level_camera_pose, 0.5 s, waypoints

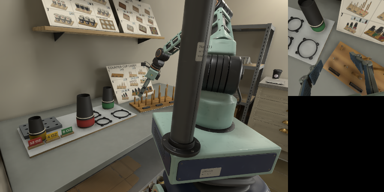R -2 314 1003, -42 89 17, 17 -11 98, 91. Camera 445, 1 33 95, 100 -4 0
R500578501458589517517489598091

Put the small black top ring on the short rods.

R471586472469595494461493592091
